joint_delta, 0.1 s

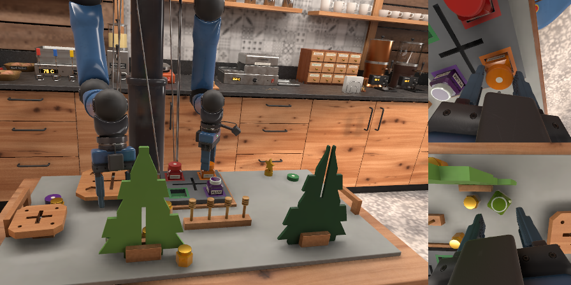R joints -12 28 76 0 -90 1, 644 -94 134, 24 5 -97, 20 -98 0, 56. L joints -4 -15 122 0 -107 -115, 337 196 85, 0 0 -100, -87 49 0, 51. Torso joints 725. Base. Camera 1350 -46 541, -91 23 -34, 22 97 8

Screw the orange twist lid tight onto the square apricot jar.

L500501501500498552500 B500500500
